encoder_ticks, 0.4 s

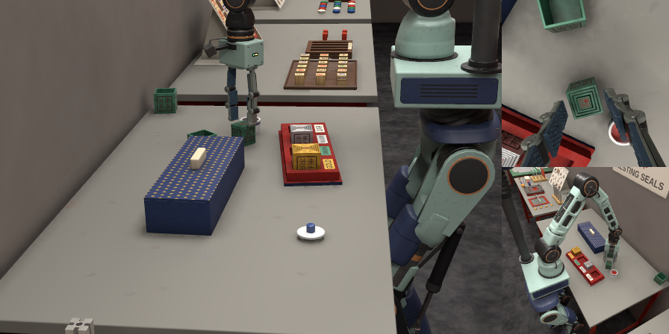R joints -8 33 -9 119 12 28 -61, 451 4 74, 1 0 -100, 78 -63 0, 53. Torso joints 389. Base. Camera 182 1778 614, 13 -93 -35, -99 -13 -3
1952,2427,1940,3404,2181,2365,1355,53,389,0,0,2048

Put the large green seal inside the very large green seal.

1955,2438,1944,3404,2183,2354,1353,53,389,0,0,2048
